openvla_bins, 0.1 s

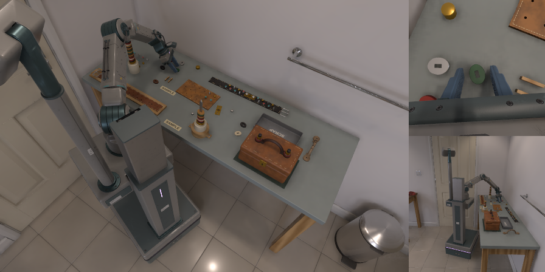R -171 -415 1606, 48 56 68, -13 81 -57, 43. Base. Camera 1118, 3 -57 -82

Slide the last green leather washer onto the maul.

128 129 129 128 128 128 101 128 128 128
